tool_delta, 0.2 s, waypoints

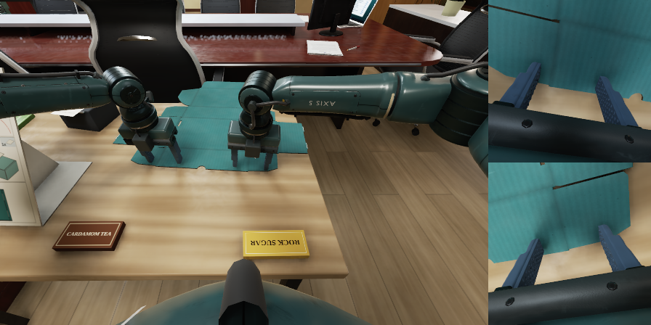R 17 379 392, -4 99 16, 100 6 -8, 70. L -212 379 412, 6 99 14, 99 -5 -10, 69. Base. Head 0 44. Camera 397, 0 69 72, 100 0 0

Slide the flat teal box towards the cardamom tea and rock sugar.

R468523499501498497501 L462521500499498496499 B500500500 E501500
